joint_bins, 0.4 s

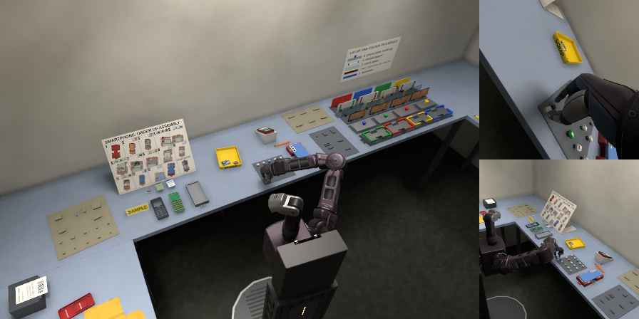R joints 128 36 -126 117 74 -52 59, 506 -91 859, 7 -17 -98, 91 41 -1, 10, tips 13 23 105, 13 55 106, 5 37 62, -8 34 56, -17 33 50. Torso joints 460. Base. Camera -626 445 2276, 66 -22 -72, -31 -95 1

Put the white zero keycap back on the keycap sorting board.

119 146 134 117 167 157 40 31 128 128 128 128 128 128 128 128 128 128 128 128 128 128 128 128 128 128 128
